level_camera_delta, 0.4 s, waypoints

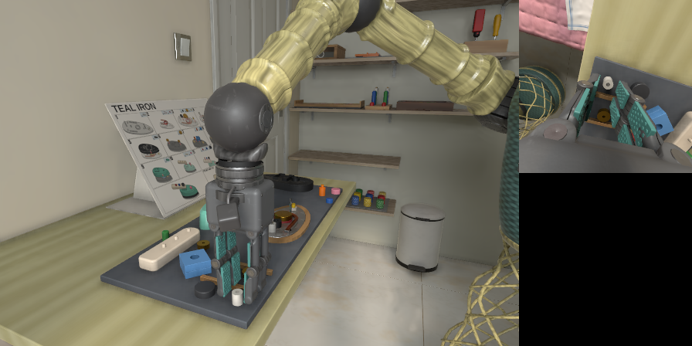R -26 267 416, 0 100 -1, -91 0 41, 29. Camera 306, 0 25 97, 100 0 0

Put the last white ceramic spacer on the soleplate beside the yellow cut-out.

R501500500500500500481
